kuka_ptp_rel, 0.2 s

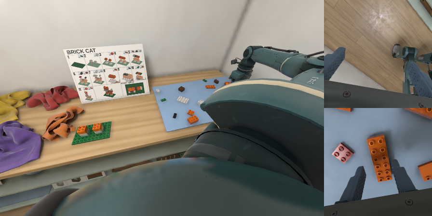R joints 82 106 -94 62 98 -80 -26, 179 -756 63, 0 0 -100, -32 -95 0, 46. L joints 19 103 -6 108 106 -99 16, 336 469 225, 0 0 -100, 0 -100 0, 110. Torso joints 355. Base. Head -44 46. Camera 87 -56 464, 50 -48 -72, -69 -72 0

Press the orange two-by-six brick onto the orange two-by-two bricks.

R: PTP_REL {A1 -0.06, A2 -0.60, A3 -1.03, A4 -1.51, A5 0.88, A6 0.63, A7 -0.64}
R: GRIP(46.1)
L: PTP_REL {A1 0.26, A2 0.02, A3 -0.25, A4 0.04, A5 0.01, A6 0.01, A7 -0.02}
